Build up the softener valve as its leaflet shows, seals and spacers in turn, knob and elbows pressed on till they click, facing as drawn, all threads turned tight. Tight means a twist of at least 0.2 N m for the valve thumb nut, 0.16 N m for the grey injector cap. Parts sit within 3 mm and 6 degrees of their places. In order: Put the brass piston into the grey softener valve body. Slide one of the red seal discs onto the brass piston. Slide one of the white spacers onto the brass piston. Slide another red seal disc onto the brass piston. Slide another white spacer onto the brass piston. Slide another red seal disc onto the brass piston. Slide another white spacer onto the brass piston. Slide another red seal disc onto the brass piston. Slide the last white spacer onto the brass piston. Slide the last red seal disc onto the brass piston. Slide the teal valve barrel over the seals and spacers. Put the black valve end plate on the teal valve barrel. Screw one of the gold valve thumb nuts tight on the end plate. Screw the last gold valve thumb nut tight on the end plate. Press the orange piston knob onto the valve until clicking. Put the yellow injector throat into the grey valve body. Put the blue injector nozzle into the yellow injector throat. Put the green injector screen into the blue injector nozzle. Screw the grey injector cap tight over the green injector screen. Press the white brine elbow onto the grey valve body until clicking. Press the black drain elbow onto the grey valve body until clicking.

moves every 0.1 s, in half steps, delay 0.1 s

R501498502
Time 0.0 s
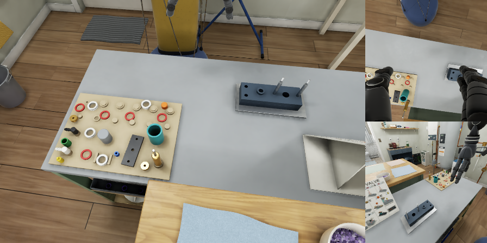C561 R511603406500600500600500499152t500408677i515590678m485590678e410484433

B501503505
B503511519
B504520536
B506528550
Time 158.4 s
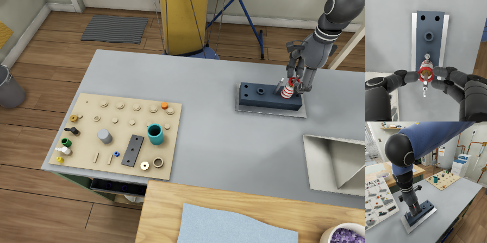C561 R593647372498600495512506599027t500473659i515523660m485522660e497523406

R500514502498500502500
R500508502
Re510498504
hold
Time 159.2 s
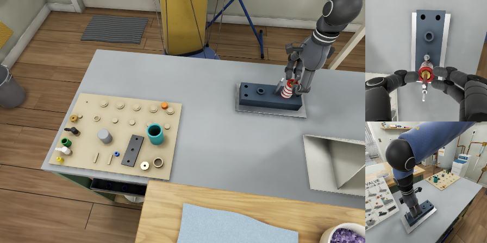C561 R593649372497600494512506599027t500473659i515523660m485522660e498523406

Rt500498500i500502500m500502500
R500490504t500496500i500504500m500504500
R500478504t500491500i500510500m500511500
R500460502t500489506i500516510m500517510
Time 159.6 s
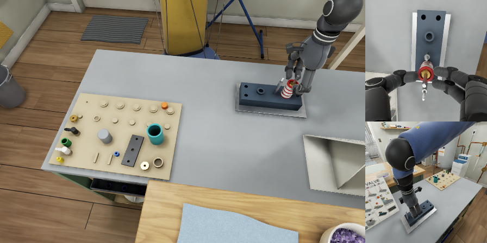C561 R593647372497600494511506599035t500469659i515527660m485526660e498521406

R498444500t500489509i500514510
R486434496
R470434493
R446450486502500500500t500498501
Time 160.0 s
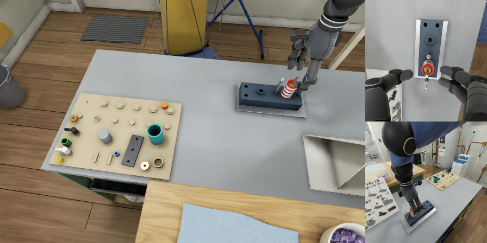C561 R590634371497600494511507599060t500458668i515541670m485541670e492514407

R427468478t500498501
R415490473t500501499e430492486
R409504471502500500500e428498486
R407510471t500501500e424506486
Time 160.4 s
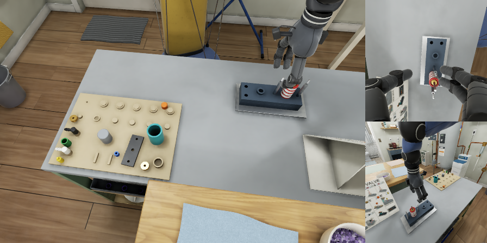C561 R572631364498600495511505599060t500458668i515541670m485541670e476510404

R405510471e422508489
R405510473502500500500e424510490
R405512473e426508494
R405512471502502500500e428510496
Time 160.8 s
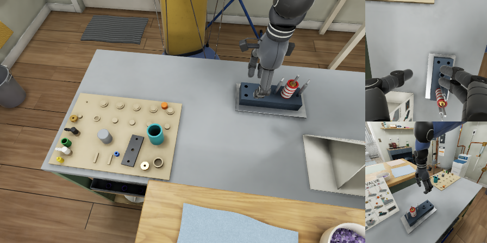C561 R550634357498600496511504599060t500458669i515541670m485541670e458511402

R407510471e428510498
R405510471502500500500e428510500
R405512471e432510502
R407510471
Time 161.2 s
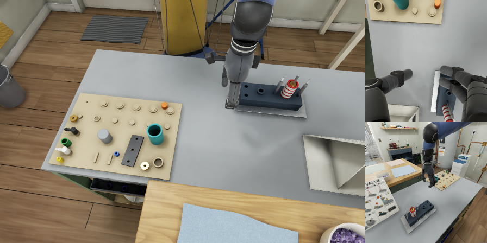C561 R529637350499600497512503599060t500458669i515541670m485541670e441512402

R407510471500500500500
R405510471
R405510471502500500500e440512508
R405510471e446510510
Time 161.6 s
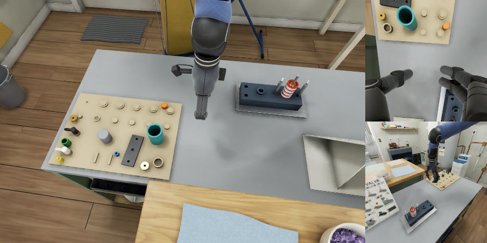C561 R508640343500600498512502599060t500458669i515541670m485541670e426514404

R405510471500500500500e446512510
R405510471500500500500e440532508
R407512471e438546506
R417522475e452540506
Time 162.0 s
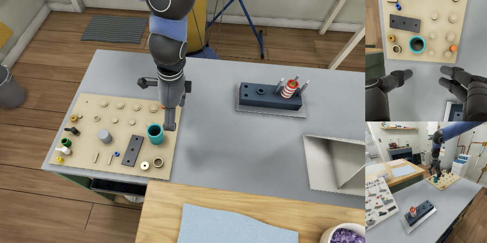C561 R487644336500600499511501599060t500458669i515541670m485541670e412519406

R431528478500502500500e470530503
R454534487e484528499
R472534493500500500500
R488528498
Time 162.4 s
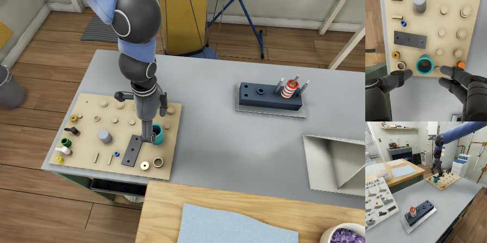C561 R476651332501600500512500599060t500458669i515541670m485541670e406524407

R496516502
R500504502
hold
hold
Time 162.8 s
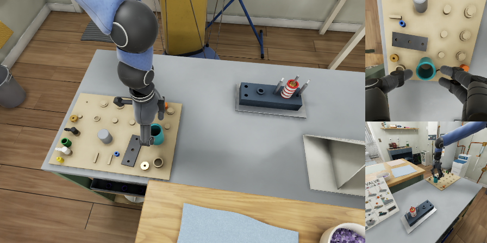C561 R475654331501600500512500599060t500458669i515541670m485541670e406525407

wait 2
R500510502
R500524502e504534492
R500534502e502550490
R500534500e500548492
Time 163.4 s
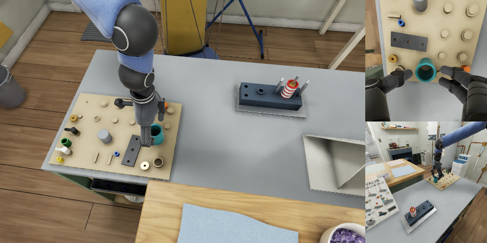C561 R475658331501600500512500599060t500458669i515541670m485541670e406531406

R500528502e504530494
R502516504
R502506504
hold
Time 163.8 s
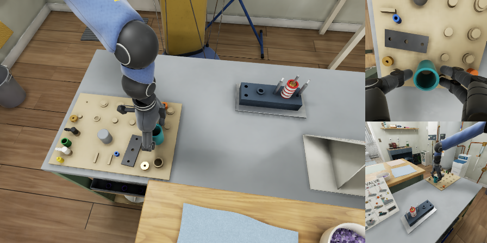C561 R475664331501600500512500599060t500458669i515541670m485541670e406534405

hold
Rt500502497i500496494m500496494
Rt500504492i500495492m500495492
Rt500504493
Rt500503495i500496495m500496495
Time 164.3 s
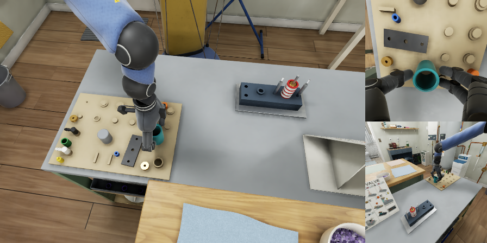C561 R475664331501600500512500599053t500461664i515536664m485536664e406534405

Ri500496497m500496497
Rt500501498i500496498m500496498
Rt500502498i500496500m500496500
Rt500503498i500495500m500495500
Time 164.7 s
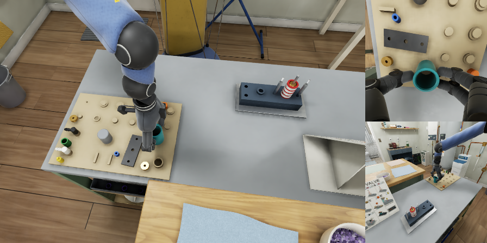C561 R475664331501600500512500599046t500463660i515532660m485532660e406534405

Rt500499502i500495500m500495500
Rt500501501i500499499m500499499
Rt500506499i500497498m500497498
Rt500511496i500495497m500495497
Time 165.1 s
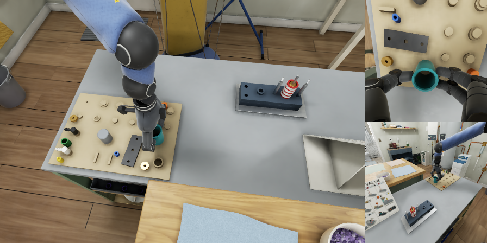C561 R475664331501600500512500599045t500462661i515530660m485530660e406534405

hold
R502490502t500510496i500493498m500493498
R502482502t500509496
R502468504
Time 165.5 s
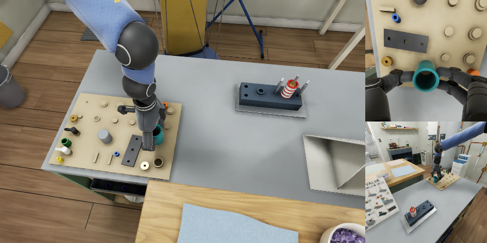C561 R475663331501600500512500599042t500465659i515530660m485530660e406533405

R504454506
R518442509
R536438513
R561444520
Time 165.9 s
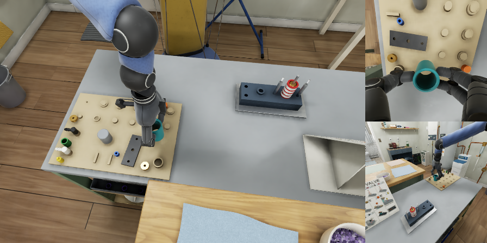C561 R478653332501600499512501599042t500466659i515530660m485530660e405528406

R581452527e548480486
R593460533e556484484
R599466535e560488484
R599470535e564490484
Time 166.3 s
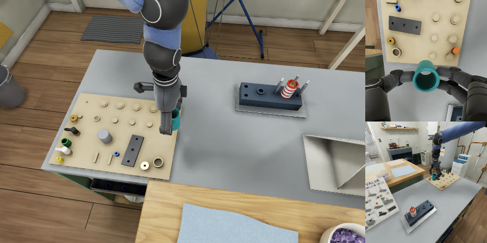C561 R495644338500600499512501599042t500466659i515530660m485530660e416523404

R599468533e568490484
R599470535e566492486
R599470537e568492488
R599470535
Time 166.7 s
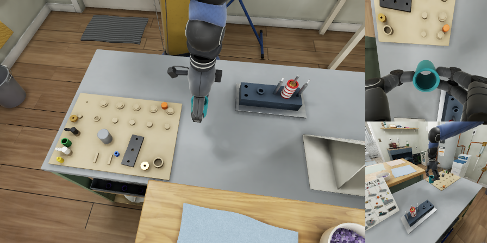C561 R517638346500600499512501599042t500466659i515530660m485530660e430520401

R601468535e580478493
R599468535e586462499
R599466535e584470501
R599470535e580488499
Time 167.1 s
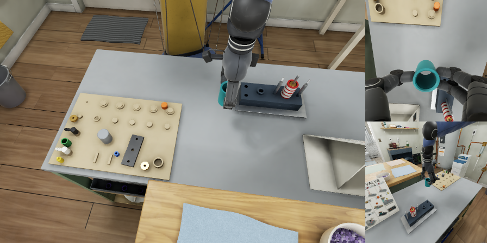C561 R539632353500600499512501599042t500466659i515530660m485530660e447513401

R597470533e580496499
R599470535e582496501
R599470537e588478511
R599468535e595466519
